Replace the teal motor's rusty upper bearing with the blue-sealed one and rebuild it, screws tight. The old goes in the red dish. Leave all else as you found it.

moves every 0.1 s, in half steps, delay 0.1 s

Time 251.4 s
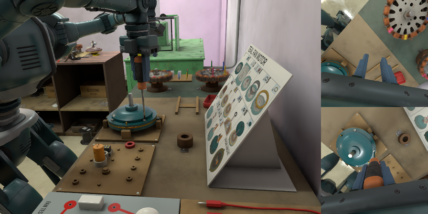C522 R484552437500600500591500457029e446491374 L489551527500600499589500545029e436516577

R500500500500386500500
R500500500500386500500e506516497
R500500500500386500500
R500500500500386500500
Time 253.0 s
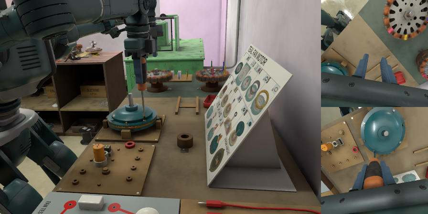C522 R484553437499600499555501584029e448499372 L488551527500600499589500545029e436517577

R500504500500616500500
R500504500500616500500e494480503
R500504500500616500500
R501504501500616500500
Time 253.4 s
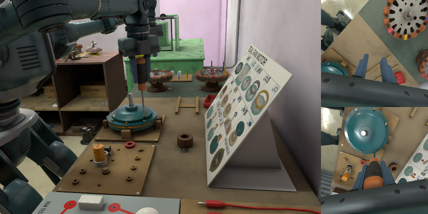C522 R484553437499600500599501515029e447496373 L488551527500600499589500545029e436516577

R501504501500616500500e493476507
R501504501500614500500
R500506500499616499500
R500506500499616499500
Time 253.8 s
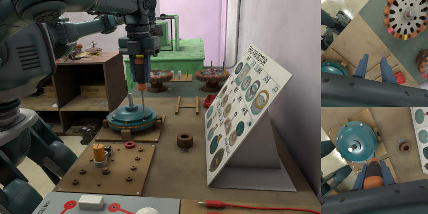C522 R484553437500600499578500437029e446491374 L488551527500600499589500545029e436516577

R500506500500616500500e489472509
R500506500500616500500
R500506500499614499500
R501506501499614499500
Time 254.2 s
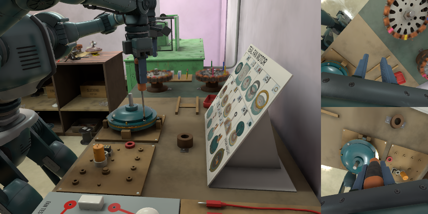C522 R484553437500600499516499401029e444485376 L488551527500600499589500545029e436517577

R500506500499616499500
R500506500500616500500
R500506500500616497500e485468519
R500506500499616499500
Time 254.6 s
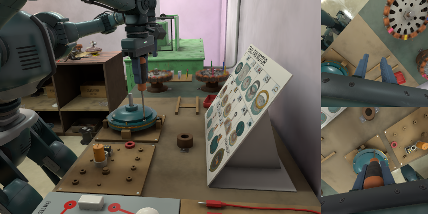C522 R483553437500600499429499430029e441480380 L488551527500600499589500545029e436516577

R500506500500616500500
R501506499500614500500
R500504500500606500500
R500498500499560499500
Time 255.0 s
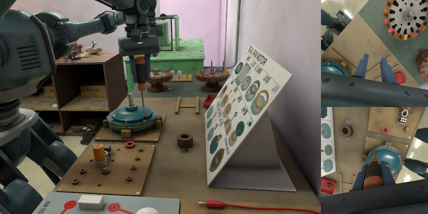C522 R484553437500600499400500498029e439474384 L488551527500600499589500545029e436516577

R500494500499502499500
R501494499500446500500
R501496499501408501500
R501498499500392500500
